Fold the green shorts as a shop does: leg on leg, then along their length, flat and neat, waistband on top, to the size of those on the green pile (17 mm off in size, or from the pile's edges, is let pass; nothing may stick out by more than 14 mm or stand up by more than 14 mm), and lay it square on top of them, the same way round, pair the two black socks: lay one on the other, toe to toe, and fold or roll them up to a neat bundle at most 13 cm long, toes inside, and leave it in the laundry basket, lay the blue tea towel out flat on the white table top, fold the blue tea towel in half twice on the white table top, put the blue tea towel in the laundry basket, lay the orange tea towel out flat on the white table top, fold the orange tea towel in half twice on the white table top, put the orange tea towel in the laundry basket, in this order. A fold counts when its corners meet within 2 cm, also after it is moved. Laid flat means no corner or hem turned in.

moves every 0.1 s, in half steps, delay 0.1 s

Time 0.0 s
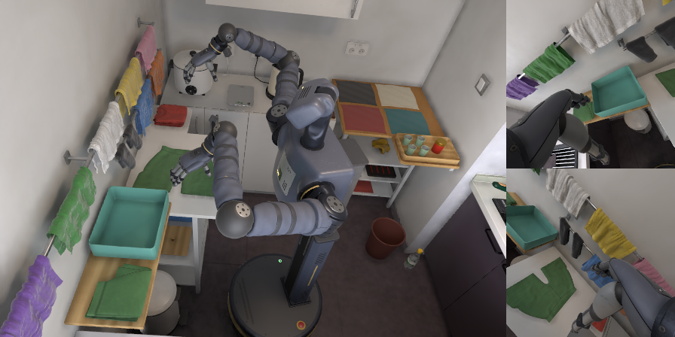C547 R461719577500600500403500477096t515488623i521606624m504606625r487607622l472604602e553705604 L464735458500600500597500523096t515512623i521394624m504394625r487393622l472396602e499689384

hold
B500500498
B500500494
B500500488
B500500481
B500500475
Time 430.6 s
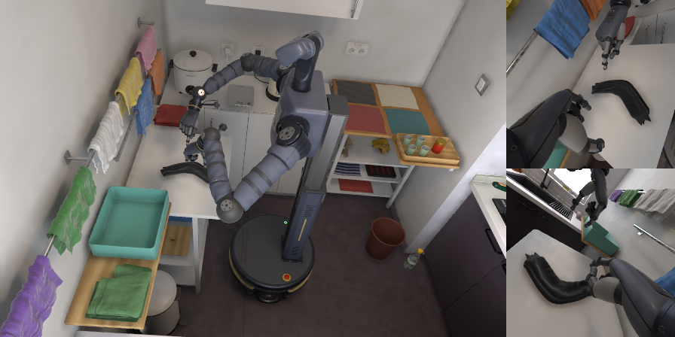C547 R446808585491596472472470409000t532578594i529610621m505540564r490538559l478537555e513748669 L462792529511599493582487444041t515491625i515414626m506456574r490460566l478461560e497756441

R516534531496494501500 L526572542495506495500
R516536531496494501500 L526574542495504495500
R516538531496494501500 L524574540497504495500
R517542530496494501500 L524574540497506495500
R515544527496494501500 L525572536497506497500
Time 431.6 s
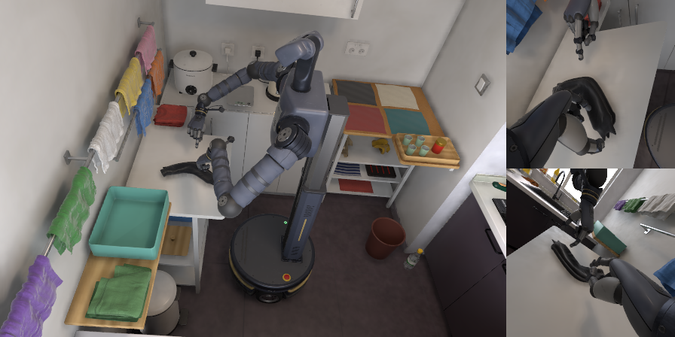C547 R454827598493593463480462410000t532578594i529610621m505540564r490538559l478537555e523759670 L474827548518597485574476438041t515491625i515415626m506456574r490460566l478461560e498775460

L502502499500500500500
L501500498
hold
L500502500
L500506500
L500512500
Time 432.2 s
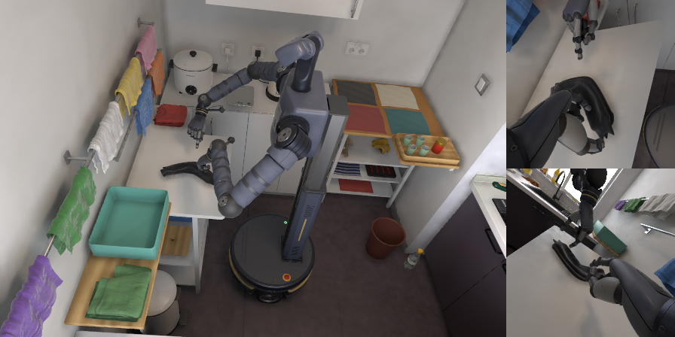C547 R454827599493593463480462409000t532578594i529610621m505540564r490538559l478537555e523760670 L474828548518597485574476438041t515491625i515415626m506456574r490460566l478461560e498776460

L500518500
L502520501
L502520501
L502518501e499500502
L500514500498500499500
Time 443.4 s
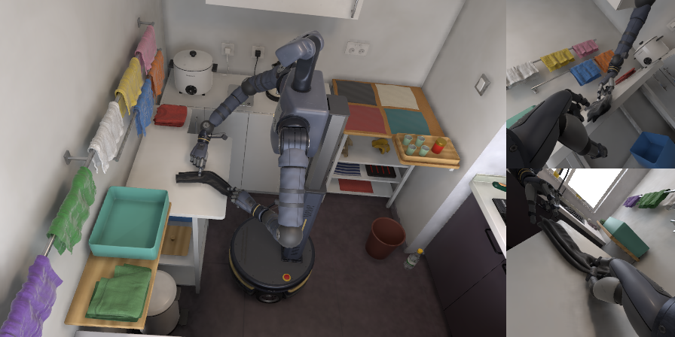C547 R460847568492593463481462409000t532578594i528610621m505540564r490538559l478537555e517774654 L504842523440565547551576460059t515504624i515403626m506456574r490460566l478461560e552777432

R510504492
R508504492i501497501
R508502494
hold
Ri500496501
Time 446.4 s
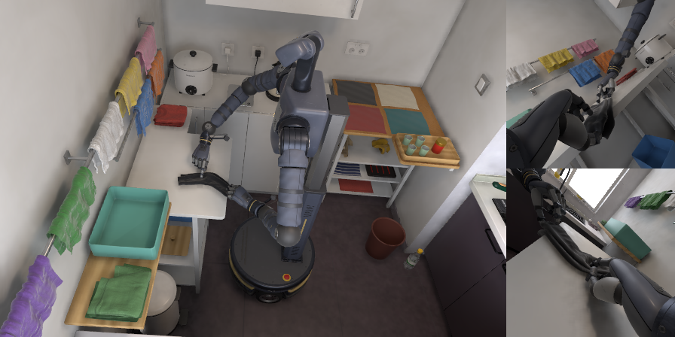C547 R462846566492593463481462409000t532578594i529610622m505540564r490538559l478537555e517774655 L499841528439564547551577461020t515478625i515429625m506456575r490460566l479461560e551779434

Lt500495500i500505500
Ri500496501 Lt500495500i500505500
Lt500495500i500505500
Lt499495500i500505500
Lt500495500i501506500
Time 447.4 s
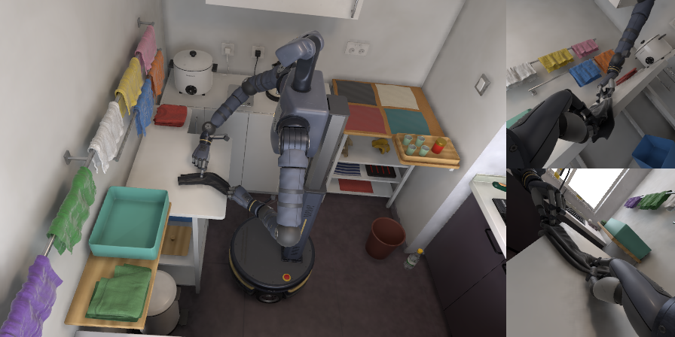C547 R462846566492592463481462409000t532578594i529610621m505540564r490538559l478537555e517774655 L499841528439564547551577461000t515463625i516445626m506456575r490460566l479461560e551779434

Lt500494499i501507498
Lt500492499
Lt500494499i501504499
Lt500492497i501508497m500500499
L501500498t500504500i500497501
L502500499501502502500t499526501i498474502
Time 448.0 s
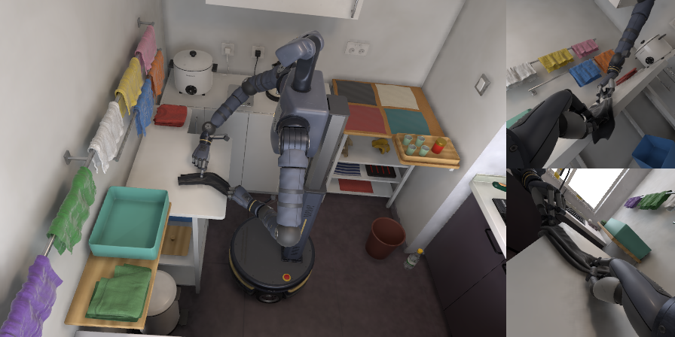C547 R462846566492592463481462409000t532578594i529610621m505540564r490538559l478537555e517774655 L499841528439564547551577461000t515461625i516446626m506456574r490460566l479461560e551779434

L502500499t500539500i499459500
L502500499503500503500t500536498m500500501
L503502497i500478497
Ri499497501 L502502499501500502500i500488497
L501500498i500493498
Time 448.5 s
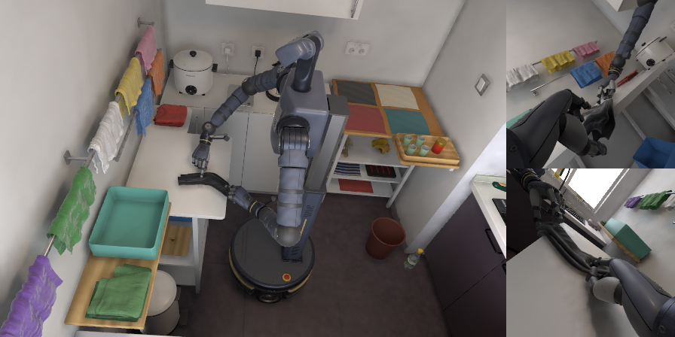C547 R462846566492592463481462409000t532578594i529610621m505540564r490538559l478537555e517774655 L500841527438562548549578462053t515500625i515410628m506456574r490460566l479461560e551779434

Li500495498
Ri500497501 L500500500i500496498
Li500496498
Li500495498
Li500495498
hold
Li500496498
Li500496498
Li500496498
Li500496498
Li500496498
Li500496498
Li500496498
Ri500496501 Li500495498
Li500495498
hold
Li500496498
Li500496498
L502502499503500503500i500496498
L503502497507500506500i500496498
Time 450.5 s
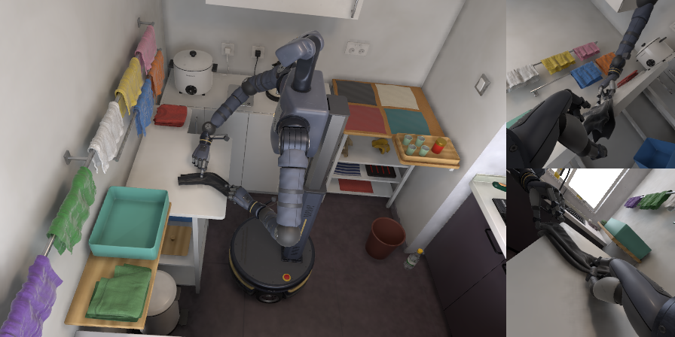C547 R462847566492593463481462409000t532578594i529610621m505540564r490538559l478537555e517774655 L500841527438561548548579462057t515503624i515407627m506456575r490460566l479461560e551779434

L505504497508498508500i500496498
Ri500496502 L505506497509496513500i500496498
L507508496510494515500i500496498
L507506496512494516500i500495498
L507506498512496516500i500495498
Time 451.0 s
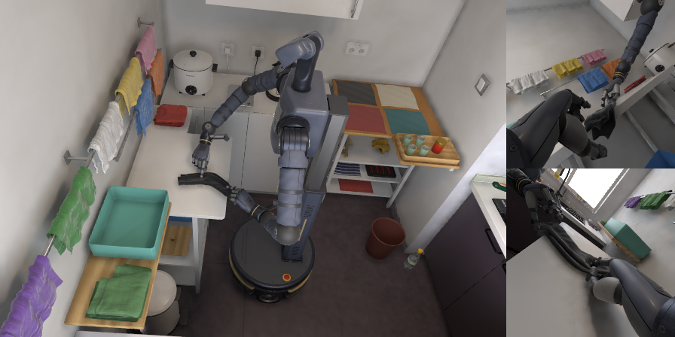C547 R462846566492593463481462409000t532578594i529610621m505540564r490538559l478537555e517774655 L501842526430550551540587470057t515503624i515407627m506456575r490460566l479461560e552783438

L505506497510496515500
L505506497510494515500i500496498
L505506497510494515500i500496498
L502506499510496515500i500496498
L502506499510496515500i500496498
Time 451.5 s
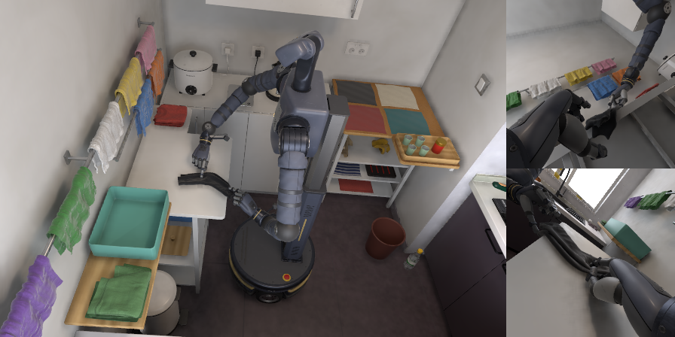C547 R462846566492592463481462409000t532578594i529610622m505540564r490538559l478537555e517774655 L503843526422534552528594481057t515503624i515407627m506456575r490460566l479461560e553789445

L502504499509496511500i500496498
L500502500506496508500i500496498
L500502500
hold
Ri499497501
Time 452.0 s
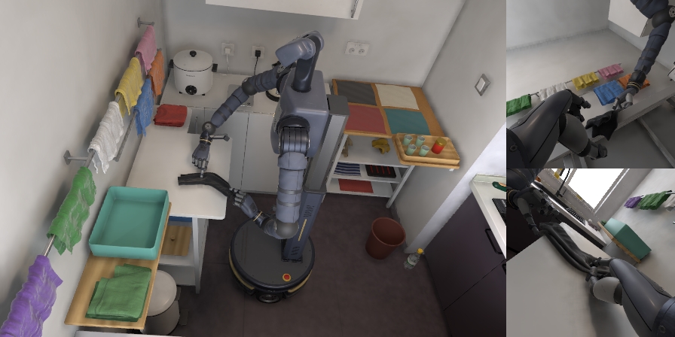C547 R462846566492592463481462409000t532578594i529610621m505540564r490538559l478537555e517774655 L503843525418524552521597487057t515503624i515407627m506456575r490460566l479461560e553792451

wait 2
R498504501
R495504505
R492502508
R489502509
R487504511
R487504511
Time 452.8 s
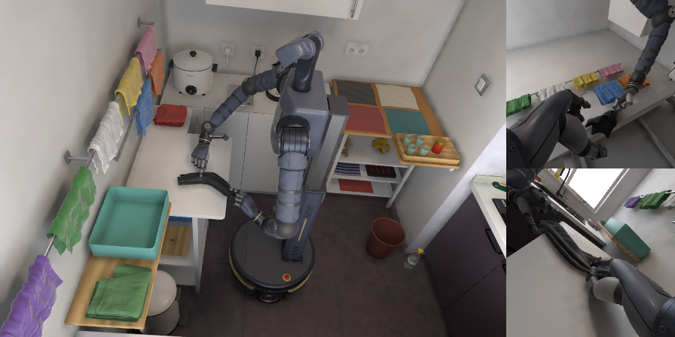C547 R461847567492593463482462409000t532578594i529610621m505540564r490538559l478537555e517774655 L503843525418524551521597487057t515503624i515407627m506456575r490460566l479461560e553792451

R487502511i500496502
R487502511i500495502
R487502511i499495502
R489504509
R492502508i498495501
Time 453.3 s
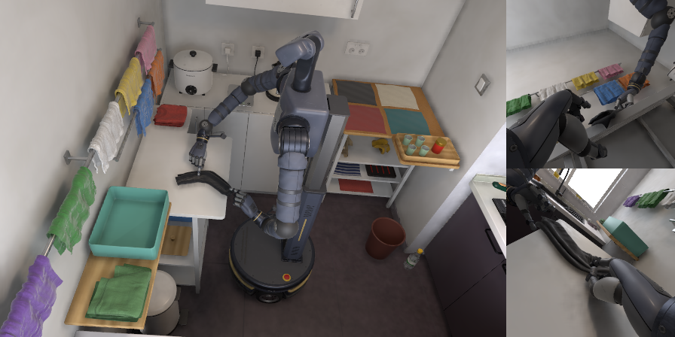C547 R458847570492593463482462409000t532578594i530611621m505540564r490538559l478537555e517774654 L503843525418524551521597487057t515503624i515407627m506456575r490460566l479461560e553792451

R494502507
Ri499495501
R498504501
hold
Ri499496502
hold
Lt500496500i499493498
L498500501t500487500i499501498
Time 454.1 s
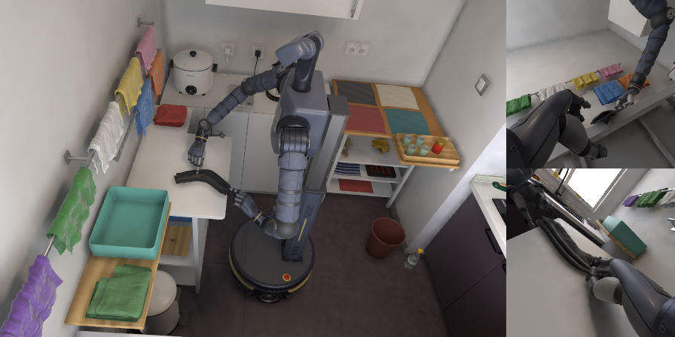C547 R456846571492592463482462409000t532578594i529609621m505540564r490538559l478537555e516774654 L503843525418524551521597487057t515503624i515407627m506456575r490460566l479461560e553792451

L495500503t500486500i500503498
L493498504499502498500t500494500
L492498506t500496500i500508499
L492498508497502495500t500494500i500504500m500500499
Ri499497501 L491498510t500499500i500502500
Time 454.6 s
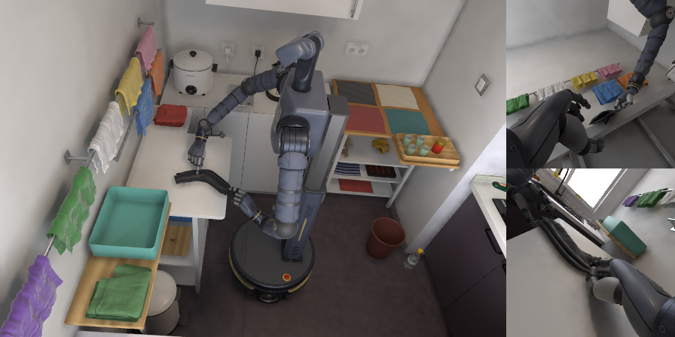C547 R456846571492592463482462409000t532578594i529609622m505540564r490538559l478537555e516774654 L502843526419526552522597486042t515491624i515412625m506456575r490460566l479461560e552792450

L490498508497502497500t500498500i500504500
L490496506497502497500t501490499i501514499m500500498r500500498l500500498
L490496506497500495500t500501500i500501500m500500501r500500499l500501500
L490496506497500495500t500503500i500499500r500500501
L492494506499502498500r500500501l500500501
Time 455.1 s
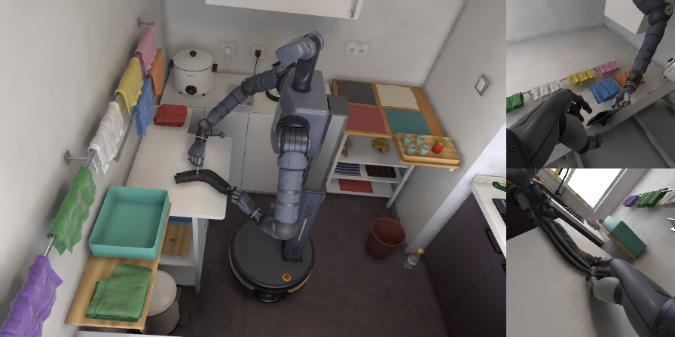C547 R456846571492592463482462409000t532578594i529610621m505540564r490538559l478537555e516774654 L500843528420530552525596484029t515483624i515423625m506456573r490460565l479461559e551791449

L493494504499502498500
L493494504497502495500
L493496504495502495500
L493494504495502495500
L493492502496504493500
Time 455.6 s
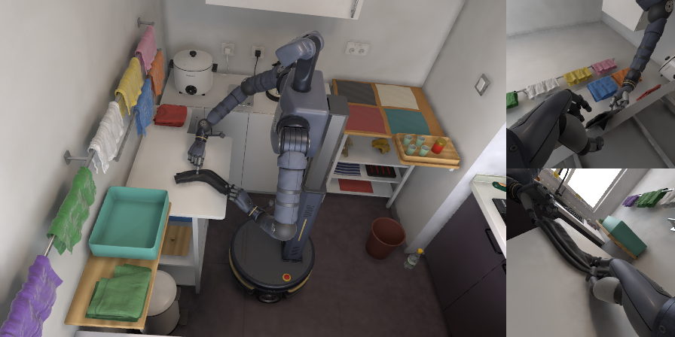C547 R456846571492592463482462409000t532578594i529610621m505540564r490538559l478537555e516774654 L497841530422534553528594481036t515488624i515419625m506456575r490460566l479461560e550790447

L493490502494504490500
L493490502494504490500
L495490503496502493500
L496492501497502495500
hold
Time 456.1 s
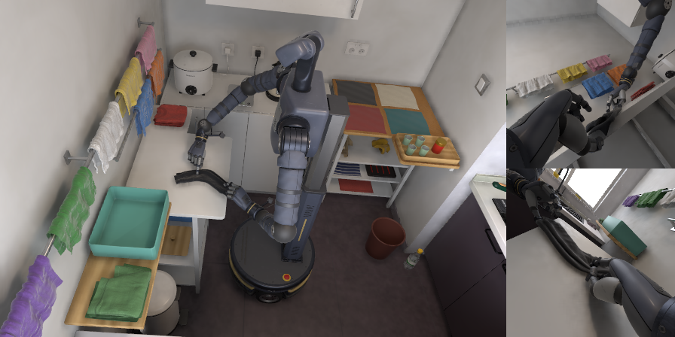C547 R456846571492592463482462409000t532578594i529610621m505540564r490538559l478537555e516774654 L496839530427543553535590475036t515488624i515419625m506456575r490460566l479461560e549786442

hold
hold
L500498500
L500496500498500499500
L500494500
Ri498497501 L500494500
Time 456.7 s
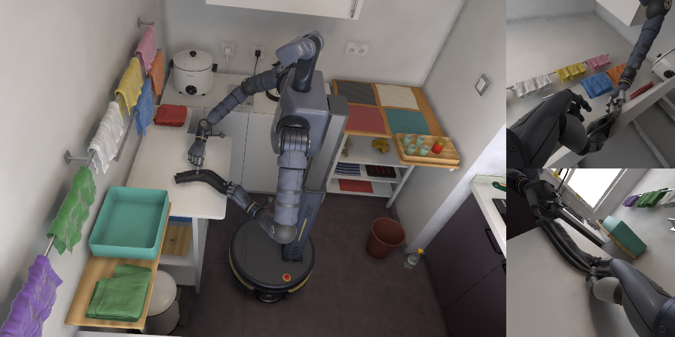C547 R456846571492592463482462409000t532578594i529610621m505540564r490538559l478537555e516774654 L496838531427544553535590475036t515488624i515419625m506456575r490460566l479461560e549786441

L498496499499498502500
hold
L500500500500500500500
Ri500497501
hold
R501502498
R503502497
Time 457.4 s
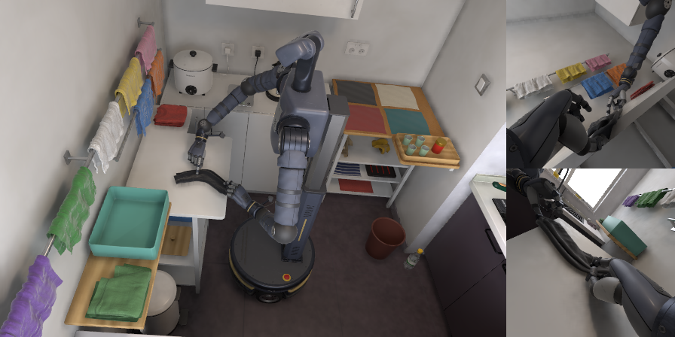C547 R456847571492593463482462409000t532578594i528610621m505540564r490538559l478537555e516774654 L496837530427544553535590474036t515488624i515419625m506456575r490460566l479461560e549785441

R505502495i500497502
R508502494
R508502492
R510504492
R511504491
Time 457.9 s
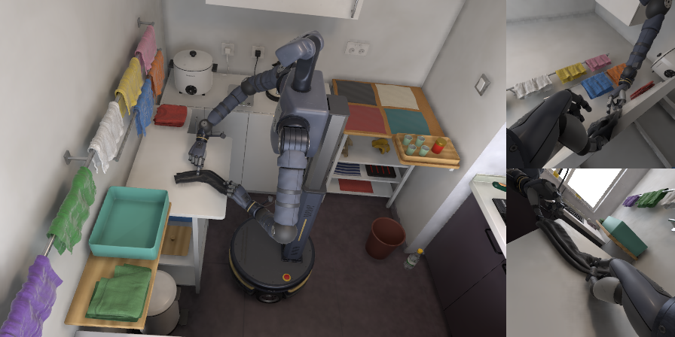C547 R457846570492593463481462409000t532578594i528610622m505540564r490538559l478537555e516774654 L496837531427544553535590474036t515488624i515419625m506456575r490460566l479461560e549785441

R511502491i501497500
R511502491
R511504491
R510504492
R510502494i501498501
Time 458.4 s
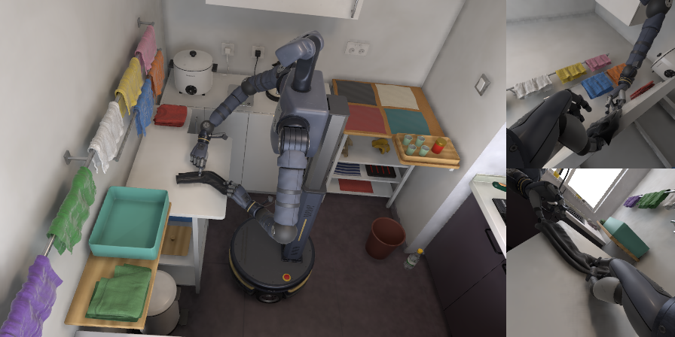C547 R460846568492593463481462409000t532578594i529609621m505540564r490538559l478537555e517774655 L496837530427544553535590474036t515488624i515419625m506456575r490460566l479461560e549785441

R507502496i501498501
R505502495
Ri500498501
hold
hold
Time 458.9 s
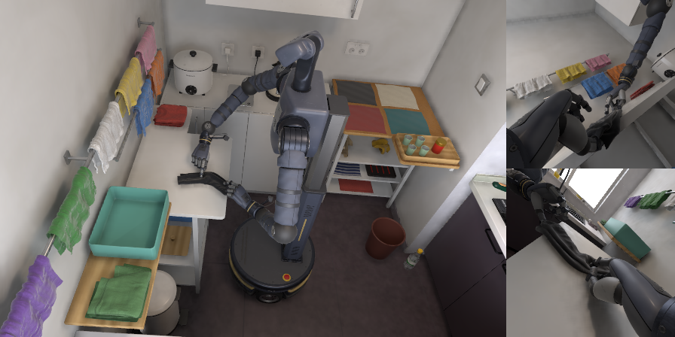C547 R462846567492593463481462409000t532578594i529610621m505540564r490538559l478537555e517774655 L496837531427544553535590474036t515488624i515419625m506456575r490460566l479461560e549785441

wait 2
L500502500t500496500i500503500
L502504499t500494500i500505500
L502504499i500505500
Ri500498500 L502504499t500496500i500505500
L502504499t500496500i500505500
L503504497i500505500
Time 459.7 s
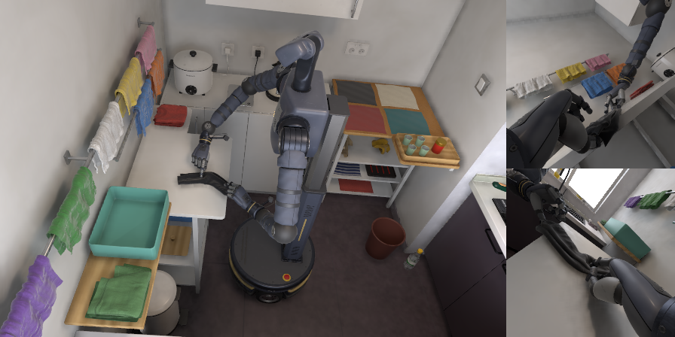C547 R462846567492593463481462409000t532578594i529610621m505540564r490538559l478537555e517774655 L496838530427544552535590474027t515482624i515425625m506456575r490460566l479461560e550785441

R500502500 L503504497t500497500i500504500
L502504499t500497500i500504500
Ri500498501 L502504499t500496500i500504500
L502504499t500496500i500504500
L502504499t500496500i500504500
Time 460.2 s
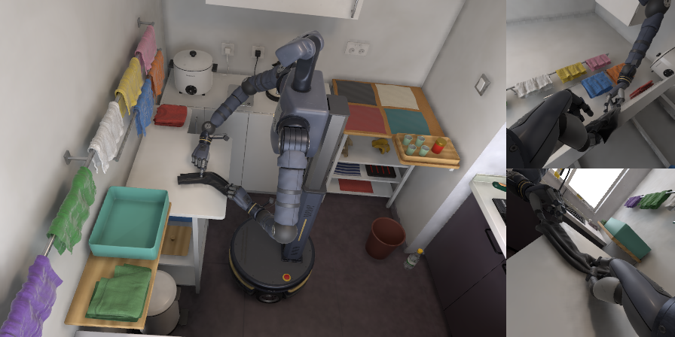C547 R462846567492593463481462409000t532578594i529610621m505540564r490538559l478537555e517774655 L497839530427544553535590474020t515478624i515431625m506456575r490460566l479461560e550786441

Ri500498502 L502504499t500496500i500504500
L502504499t500496500i500504500
L502504499t500496500i500505500
Ri499497501 L502504499t500496500i500505500
Ri499498500 L502504499t499496500i500505500
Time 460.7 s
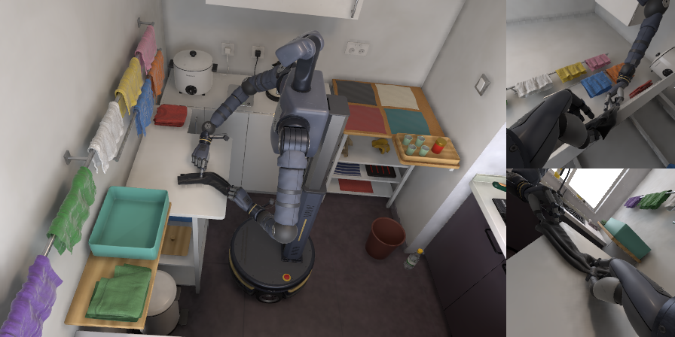C547 R462846567492593463482462409000t532578594i529611622m505540564r490538559l478537555e517774655 L498840529427544553535590474010t515471624i516438625m506456575r490460566l479461560e550786442

L502504499t499496500i500505500
Ri500497501 L502504499t500496500i501505500
Ri500497501 Lt500496500i500505500
Lt500496500i500505500
Lt500496500i501505499
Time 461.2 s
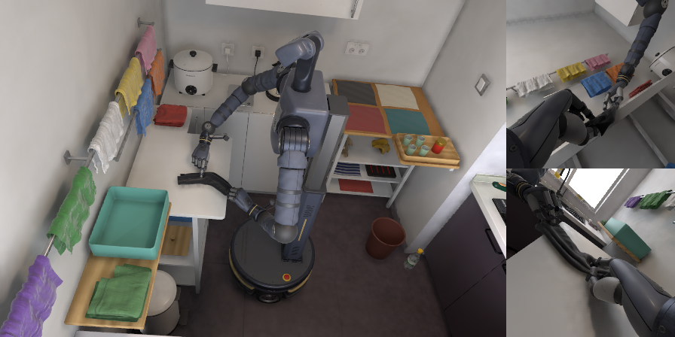C547 R462846567492593463482462409000t532578594i529611621m505540564r490538559l478537555e517774655 L498841529427544553535590474000t515465624i516445626m506456575r490460566l479461560e550786442

Ri500496501 Lt500495500i501506499
Lt500495500i501506499
Lt500494500
Lt500492499i500503499
Lt501486496i502512496m500500498r500500499l500500499
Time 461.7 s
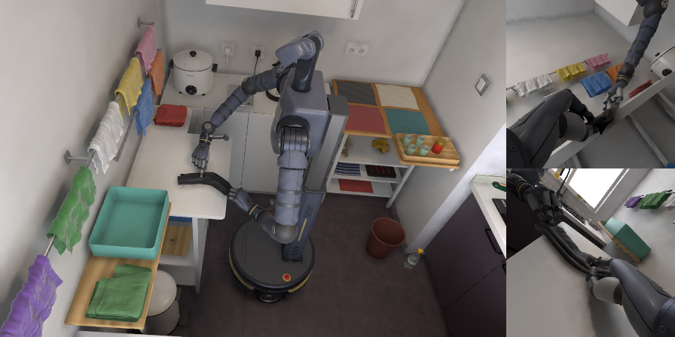C547 R462846567492593463482462409000t532578594i529610621m505540564r490538559l478537555e517774655 L498841529427544553535590474000t515464626i517448626m506456575r490460566l479461560e550786442

Lt502476490i504523490m500500497r500500497l501500497
Lt504468485i506531484m500500497
Lm500500497r500500497l501499497
L500498500501500498500m500500497r500500497l501500497
L500494500499500496500m500500497r500500497l500500498
L498490499496500493500m500500497r500500497l500500498
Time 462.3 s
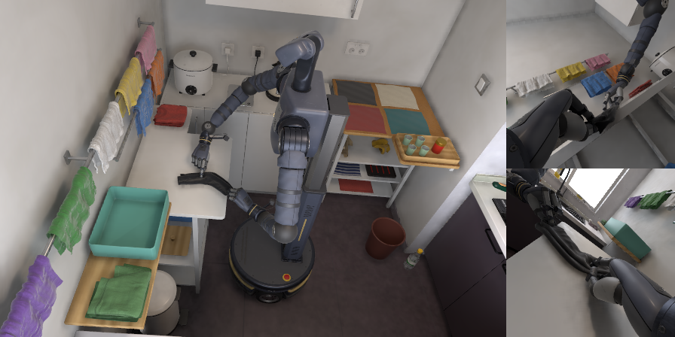C547 R462846567492593463482462409000t532578594i529610621m505540564r490538559l478537555e517774655 L498841529427544553536590474000t515463625i517448626m506456570r490460562l479460556e550786442

Ri500496502 L498484499491500489500m500500497r500500497l500500498
L498478501488500484500m500500497l500499498
L497474503488500482500m500500497r500499498l500499498
L495474503488500482500m500500497
Ri499496501 L495476503486500482500l500499499
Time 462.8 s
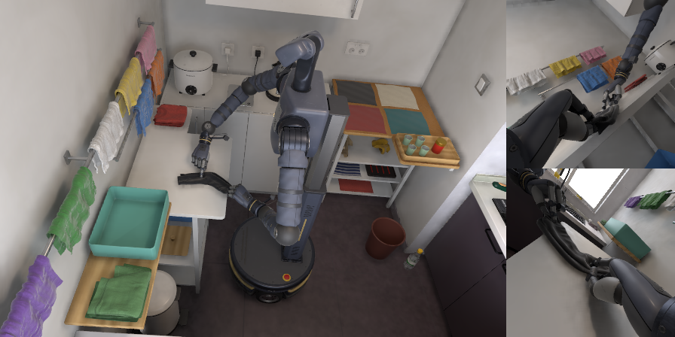C547 R462846567492593463482462409000t532578594i529610622m505540564r490538559l478537555e517774655 L498837529433556549546583467000t515463625i517448626m506456565r490460558l479460552e551781436

L493478504485500479500m500499498r499499499
L492480506485500479500l500499499
L492478508485498479500r500499499
L489478509485498479500r500498499
L487480511484498477500
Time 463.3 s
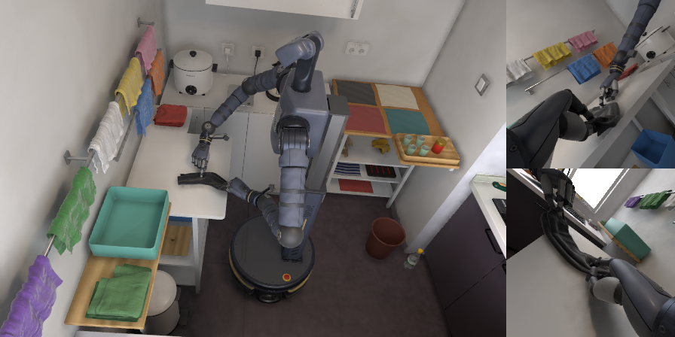C547 R462846567492593463482462409000t532578594i529610621m505540564r490538559l478537555e517774655 L496832530445574540560568458000t515463625i517448626m506455562r490458557l478458551e553776431

L485482510484498477500
Ri500497502 L484484512485500479500
L484486512485500479500
L484490512484498477500
L486492513484496477500
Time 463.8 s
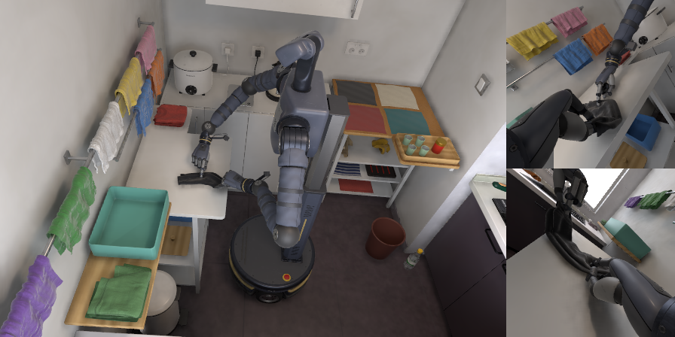C547 R462846567492593463482462409000t532578594i529610622m505540564r490538559l478537555e517774655 L493827533461588528572548450000t515463625i517449626m506455562r490457556l478458551e548776431

L484492514484496477500
Ri500497500 L484492514484496475500
L481494516486496475500
Ri500497500 L481494516486496477500
L479494515484496477500
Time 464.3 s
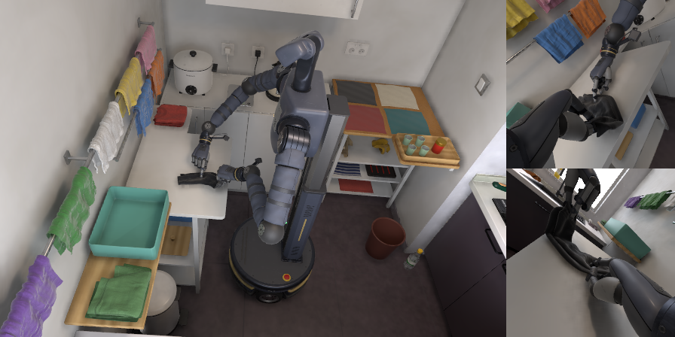C547 R462846567492593463482462409000t532578594i529610621m505540564r490538559l478537555e517774655 L489826536480597514582524448000t515463625i517449626m506455562r490457556l478458551e535779437

L479494515484496477500
L479496517486496477500
L479500515486496477500
Ri499496502 L478502513486496477500
L478504513487494478500
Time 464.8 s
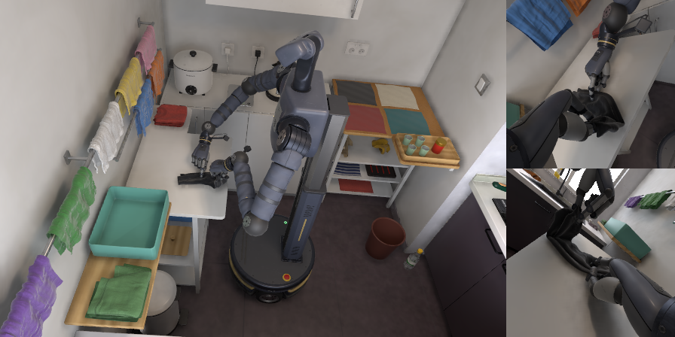C547 R462847567492593463481462409000t532578594i529610621m505540564r490538559l478537555e517774655 L485825539501600500586499449000t515463625i517449626m506455562r490457556l478458551e521783448

L477506514487494478500
L478508513487496478500
L476510512487496478500e458496540
L476512510487494478500
L478512511487494478500
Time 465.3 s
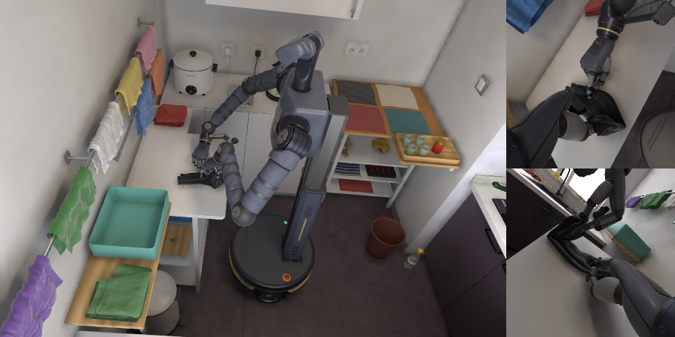C547 R462846567492593463482462409000t532578594i529610621m505540564r490538559l478537555e517774655 L480827542522597489586475454000t515463625i517449626m506455562r490457556l478458551e510784459

L481512509489496478500
Ri500496501 L483514510489496478500
L483516508489496478500
L484516506491496481500
L488514505494498486500
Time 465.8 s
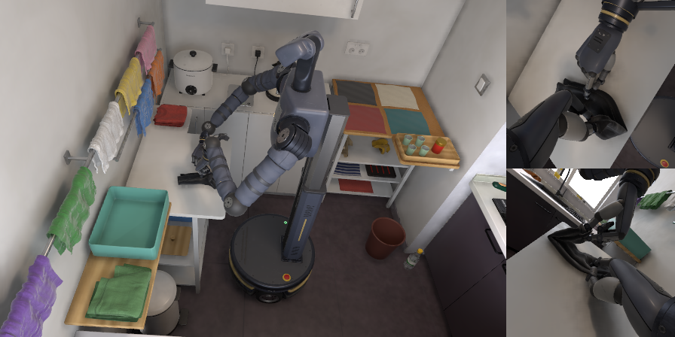C547 R462846567492593463482462409000t532578594i529610621m505540564r490538559l478537555e517774655 L475830544542589480580454462000t515463625i517449626m506455562r490457556l478458551e503784469

L493512504494498490500
hold
L498502499499500498500
Ri500497502
hold
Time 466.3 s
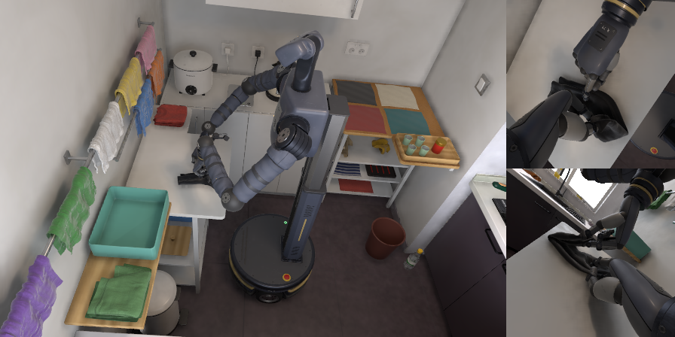C547 R462846567492593463482462409000t532578594i529610621m505540564r490538559l478537555e517774655 L474832545550584477576445465000t515463625i517449626m506455562r490457556l478458551e501784473

hold
L498500501
L496500501
L493500502499500498500
Ri499496501 L491502504
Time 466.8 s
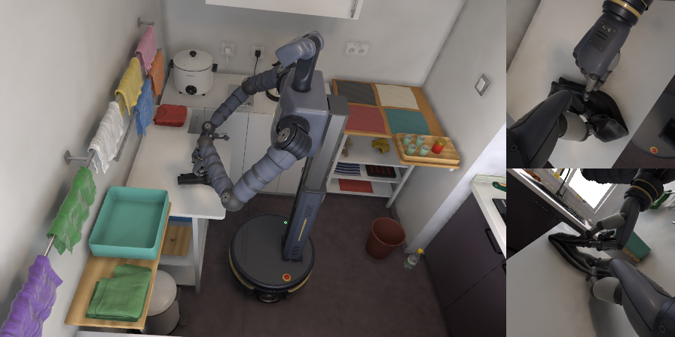C547 R462846567492593463482462409000t532578594i529610622m505540564r490538559l478537555e517774655 L473832545550584477576445465000t515463625i517449626m506455562r490457556l478458551e500783474

L488502505
Ri499497500 L490502506499500498500
L493502504
L495502503
L497500503500502500500
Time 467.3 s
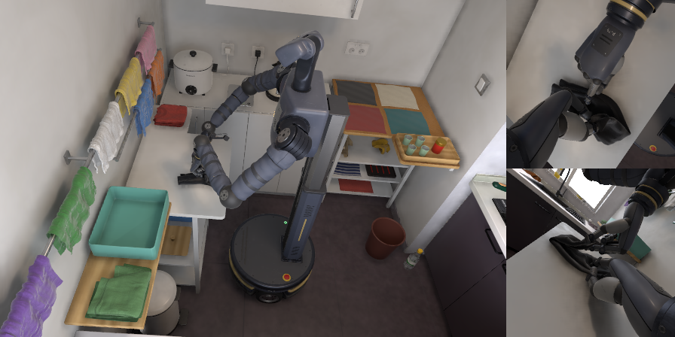C547 R462846567492593463482462409000t532578594i528610621m505540564r490538559l478537555e517774655 L471833546552582476575443466000t515463625i517449626m506455562r490457556l478458551e499783476

hold
hold
Ri500497502
hold
R500498500500500500500
R500494500
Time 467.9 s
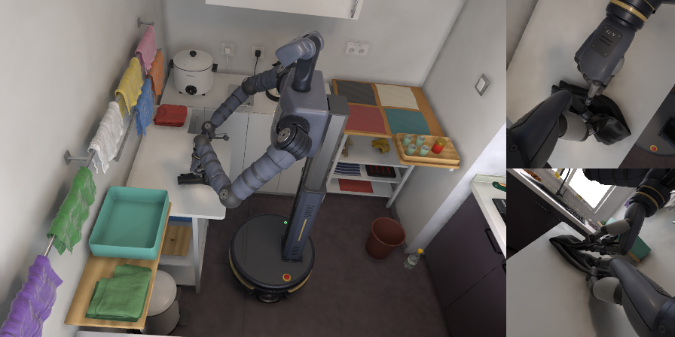C547 R462846567492593463482462409000t532578594i529610622m505540564r490538559l478537555e517774655 L470833547551582476575443465000t515463625i517449626m506455562r490457556l478458551e498783477

R499488502
R497478503502502499500
R496472505i500501499
R495472509i500502499
R496474515
